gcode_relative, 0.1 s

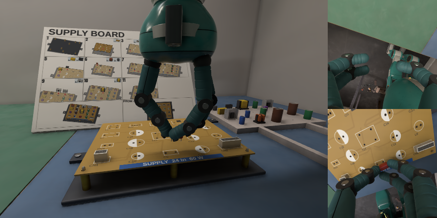R 372 -70 71, 1 0 -100, -35 -94 0, 3, tips 0 -12 145, 12 16 147, -12 1 143. L 272 327 202, 0 1 -100, 28 -96 -1, 43, tips 0 31 130, 12 -29 130, -12 -29 131. Base. Head -11 15. Camera 186 -18 150, 95 -19 -26, -19 -98 0

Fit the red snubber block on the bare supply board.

T1 G91 G1 X0.0 Y0.5 Z-1.7 A0.0 B0.0 C0.0 S0.0
T2 G91 G1 X0.0 Y0.0 Z0.0 A0.0 B0.0 C0.0 S43.1
